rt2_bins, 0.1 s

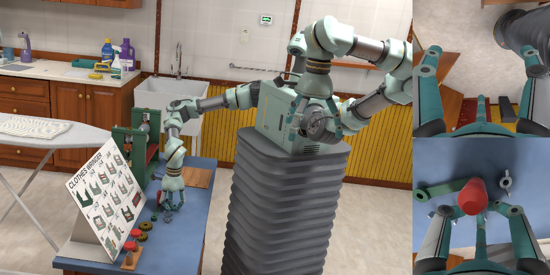R 447 -117 13, 0 1 -100, -94 -35 0, 15, tips 0 -16 145, 14 8 144, -13 7 144. L 271 410 527, 0 0 -100, 0 -100 0, 142, tips 0 82 147, 71 -41 147, -71 -41 147. Base. Camera 898 1199 840, -38 -86 -35, -92 37 9

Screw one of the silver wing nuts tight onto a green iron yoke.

0 128 127 137 128 128 130 255 128 128 128 128 128 128 128 128 128 128 128 128 128 128 128 0 128 128 128 128 128 128 128 128 128 128 128 128
